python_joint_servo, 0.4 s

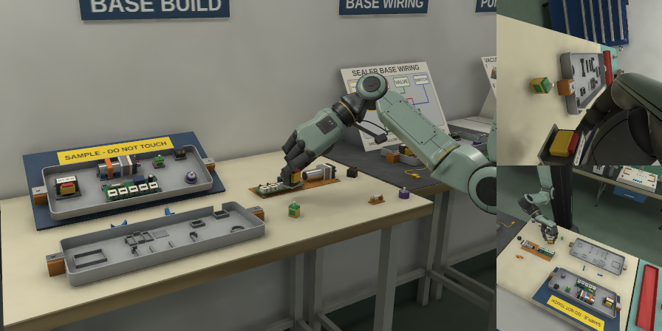R joints -7 -1 124 45 -88 -100, 506 205 85, 61 21 -76, -29 96 3, 26, tips 20 24 148, 20 84 150, 8 54 76, -13 51 68. Torso joints 661. Base. Camera -296 868 439, 79 -53 -31, -56 -83 -2
arm.servo_j([-0.125, -0.021, 2.158, 0.778, -1.544, -1.752])
arm.gripper.move(0.026)
arm.move_thumb(0.020, 0.024, 0.148)
arm.move_index(0.020, 0.084, 0.150)
arm.move_middle(0.008, 0.054, 0.076)
arm.move_ring(-0.013, 0.051, 0.068)
torso.move(0.661)
base.move(0.000, 0.000, 0.000)

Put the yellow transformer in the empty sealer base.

arm.servo_j([-0.455, 0.038, 2.124, 0.520, -1.350, -1.462])
arm.gripper.move(0.011)
arm.move_thumb(0.022, 0.054, 0.140)
arm.move_index(0.024, 0.054, 0.141)
arm.move_ring(-0.013, 0.052, 0.068)
